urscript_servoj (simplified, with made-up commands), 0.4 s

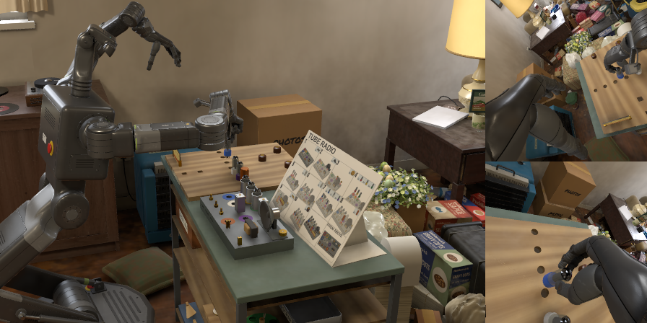R joints 101 17 -87 78 75 -58 23, 620 33 122, 0 0 -100, 75 66 0, 18, tips 15 30 124, 24 63 125, 6 63 125, -9 41 60, -21 40 54. L joints 139 49 -77 111 95 -103 62, 434 194 403, 0 0 -100, -100 0 0, 96, tips 15 12 123, 21 -106 124, 4 -106 125, -13 -107 122, -28 -104 102. Torso joints 161. Base. Camera -415 -1997 1006, 44 81 -39, 88 -47 1
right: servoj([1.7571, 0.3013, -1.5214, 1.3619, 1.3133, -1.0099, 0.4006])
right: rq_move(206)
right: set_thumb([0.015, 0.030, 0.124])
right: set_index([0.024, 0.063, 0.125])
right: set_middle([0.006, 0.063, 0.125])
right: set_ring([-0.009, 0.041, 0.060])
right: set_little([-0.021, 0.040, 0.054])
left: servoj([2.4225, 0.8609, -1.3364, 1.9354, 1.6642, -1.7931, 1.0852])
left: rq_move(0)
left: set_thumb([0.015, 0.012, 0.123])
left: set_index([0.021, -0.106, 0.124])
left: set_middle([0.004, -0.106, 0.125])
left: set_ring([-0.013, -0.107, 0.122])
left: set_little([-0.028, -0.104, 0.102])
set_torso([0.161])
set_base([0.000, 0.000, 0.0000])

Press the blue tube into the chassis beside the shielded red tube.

right: servoj([1.7891, 0.5143, -1.5407, 1.6869, 1.2513, -1.0467, 0.5864])
right: rq_move(245)
right: set_thumb([0.017, 0.053, 0.116])
right: set_index([0.022, 0.051, 0.121])
right: set_middle([0.005, 0.052, 0.120])
right: set_ring([-0.010, 0.042, 0.056])
right: set_little([-0.021, 0.040, 0.052])
left: servoj([2.4258, 0.8597, -1.3348, 1.9331, 1.6660, -1.7954, 1.0848])
set_torso([0.160])
set_base([0.000, 0.000, -0.0004])
